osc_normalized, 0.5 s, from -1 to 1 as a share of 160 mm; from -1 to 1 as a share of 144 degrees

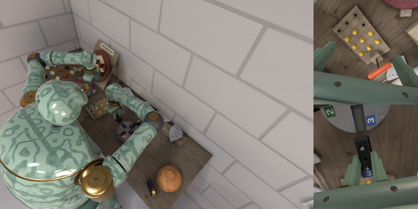R 401 89 125, 0 0 -100, -100 -5 0, 20. L 411 321 192, -1 1 -100, 86 51 0, 110. Base. Camera 39 -471 992, 53 40 -75, 69 -72 10

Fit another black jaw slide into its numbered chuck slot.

[-0.002, -0.004, -0.082, 0.000, 0.000, 0.000, 1.00, 0.000, 0.000, 0.000, 0.000, 0.000, 0.000, -1.00, 0.000, 0.000, 0.000]
